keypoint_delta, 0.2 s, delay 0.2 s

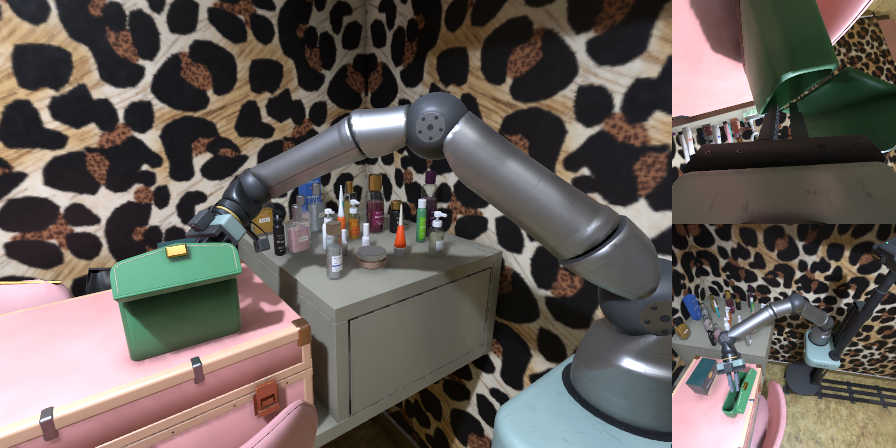R -267 249 552, -47 53 -71, 72 -23 -65, 14. Base. Camera 1335, -1 29 96, 100 2 0

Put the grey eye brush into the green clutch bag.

R507472507491502509504499496
